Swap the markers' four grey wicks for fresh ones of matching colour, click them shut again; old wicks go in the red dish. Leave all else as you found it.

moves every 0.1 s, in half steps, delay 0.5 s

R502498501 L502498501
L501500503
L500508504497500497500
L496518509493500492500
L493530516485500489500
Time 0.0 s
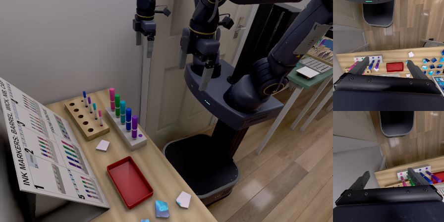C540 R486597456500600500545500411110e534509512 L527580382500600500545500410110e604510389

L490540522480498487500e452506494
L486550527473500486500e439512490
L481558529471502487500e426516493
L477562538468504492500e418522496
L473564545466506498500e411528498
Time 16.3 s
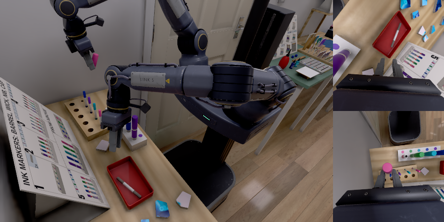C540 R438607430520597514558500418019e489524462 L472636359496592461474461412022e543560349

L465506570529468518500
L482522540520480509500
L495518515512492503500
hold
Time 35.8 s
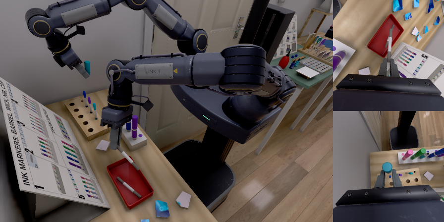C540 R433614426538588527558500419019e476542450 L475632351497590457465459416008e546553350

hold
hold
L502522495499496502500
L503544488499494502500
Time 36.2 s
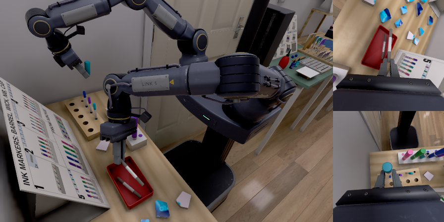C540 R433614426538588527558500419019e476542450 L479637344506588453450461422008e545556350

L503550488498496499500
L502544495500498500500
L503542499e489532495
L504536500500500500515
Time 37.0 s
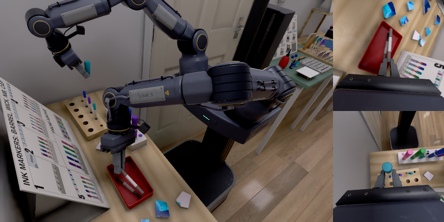C540 R433614426538588527558500419019e476542450 L479648342507588452453461421008e542561349

hold
hold
hold
L501492503
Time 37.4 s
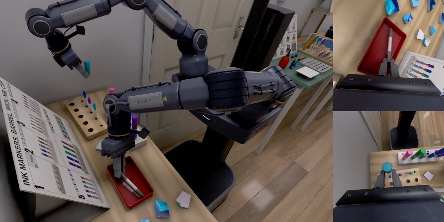C540 R433614426538588527558500419019e476542450 L479652342507588452453461421013e541564349

L498468514501498503500
L492444532503492508500
L475432561507482523500
L458432584511472534500e497472523
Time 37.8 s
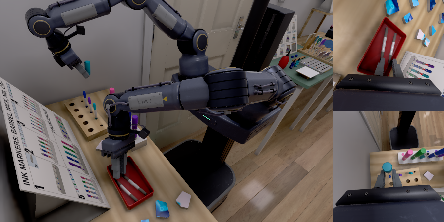C540 R433614426538588527558500419019e476542450 L479652342507588452453461421022e541564349

L449438600515468540500e490480528
L445446604517468540500e485484533
L441452607518470539500e480486539
L439456606520470538500e477492542
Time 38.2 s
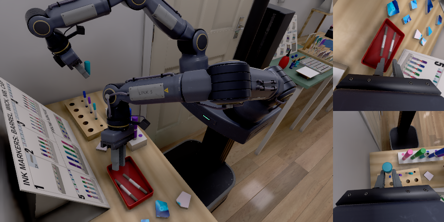C540 R433614426538588527558500419019e476542450 L477644347505589454459460418022e542561350

L440462609524470535500e474500543
L439468613528468530500e472508547
L445480604531468523500e468518547
L451494594535470516500
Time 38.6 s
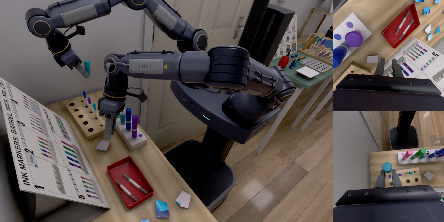C540 R433614426538588527558500419019e476543450 L465631369488592463491462408022e540555356

L467512564527478508500
L483524532516488503500
L496518514509494500500
hold
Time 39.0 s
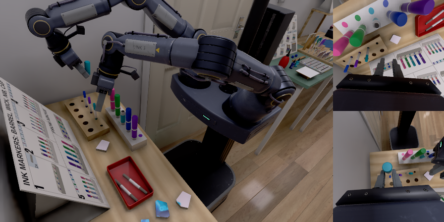C540 R433614426538588527558500419019e476542450 L451624392473593476521481404022e535554366

hold
hold
hold
hold
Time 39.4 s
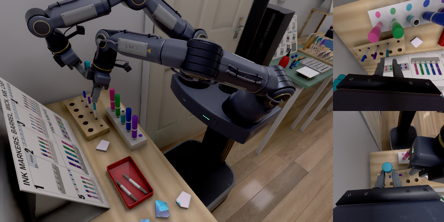C540 R433614426538588527558500419019e476542450 L445627405471595488535499406022e529559373

hold
L503498497
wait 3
L497514501
L496530500
L496534500
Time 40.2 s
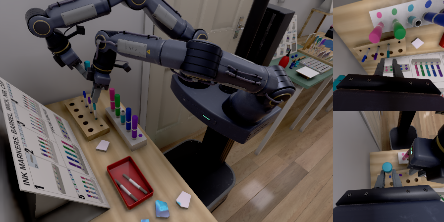C540 R433614426538588527558500419019e476542450 L445627405471595488535499407022e529560373

L501528498
L503516499
hold
hold
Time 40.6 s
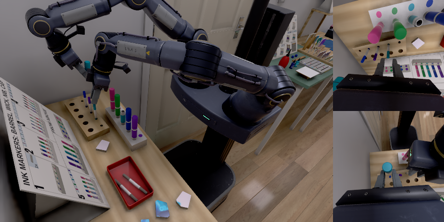C540 R433614426538588527558500419019e476542450 L444630405471595489535499407022e529561373

L504498502502500501478
hold
L503498499
hold
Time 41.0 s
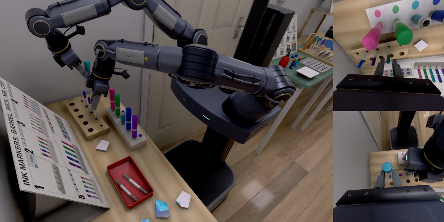C540 R433614426538588527558500419019e476542450 L443635404471595488536499407022e528563374

hold
hold
hold
hold
L503492499
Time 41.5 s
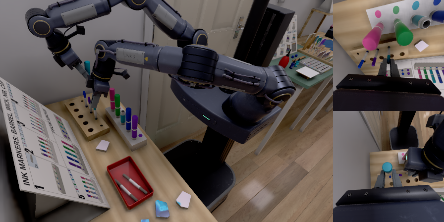C540 R433614426538588527558500419019e476542450 L443635405471595489535500407009e528563373

L504466500
L509436500e511476496
L530418496499502502500e524458480
L555420490e537446466
L575426485e550440457
L585436486e557440455
L585450486498500499500e558448458
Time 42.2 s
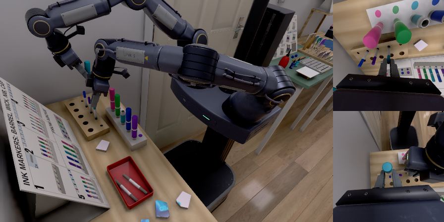C540 R433614426538588527558500419019e476542450 L443632404471595489536500407008e528562373

L583460485e557456462
L564484489501502498500
L540506494502504496500
L519510497
